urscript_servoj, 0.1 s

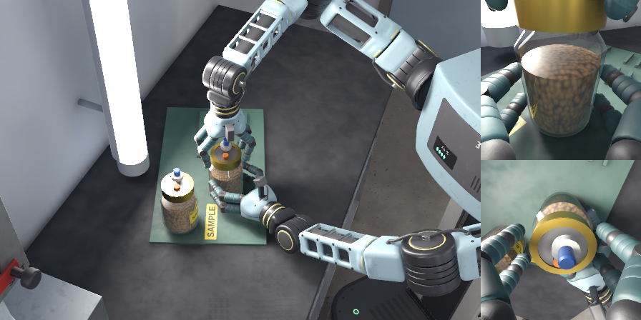R joints -47 129 44 94 -65 80 43, 498 -310 138, 0 0 -100, -97 23 0, 71, tips 19 -44 131, 19 43 131, -19 44 131, -19 -43 131. L joints 81 -11 -122 59 -96 -24 -78, 493 -298 56, 22 -97 -11, -97 -23 0, 72, tips 19 44 131, 19 -44 131, -19 -44 131, -19 43 131. Torso joints 618. Base. Camera 909 509 1122, -32 -59 -74, -89 46 2
servoj([-0.8121, 2.2573, 0.7728, 1.6322, -1.1263, 1.3984, 0.7502]) # right
rq_move(93) # right
set_thumb([0.019, -0.044, 0.131]) # right
set_index([0.019, 0.043, 0.131]) # right
set_middle([-0.019, 0.044, 0.131]) # right
set_ring([-0.019, -0.043, 0.131]) # right
servoj([1.4142, -0.1990, -2.1232, 1.0358, -1.6776, -0.4276, -1.3586]) # left
rq_move(90) # left
set_thumb([0.019, 0.044, 0.131]) # left
set_index([0.019, -0.044, 0.131]) # left
set_middle([-0.019, -0.044, 0.131]) # left
set_ring([-0.019, 0.043, 0.131]) # left
set_torso([0.618])
set_base([0.000, 0.000, 0.0000])

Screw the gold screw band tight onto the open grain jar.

servoj([-0.8405, 2.2357, 0.8184, 1.6350, -1.1501, 1.4141, 0.1927]) # right
rq_move(94) # right
set_thumb([0.019, -0.043, 0.131]) # right
set_middle([-0.019, 0.043, 0.131]) # right
servoj([1.4141, -0.1990, -2.1235, 1.0353, -1.6780, -0.4284, -1.3577]) # left
rq_move(123) # left
set_thumb([0.019, 0.022, 0.129]) # left
set_index([0.019, -0.009, 0.125]) # left
set_middle([-0.019, -0.009, 0.125]) # left
set_ring([-0.019, 0.008, 0.125]) # left
set_base([0.000, 0.000, 0.0003])
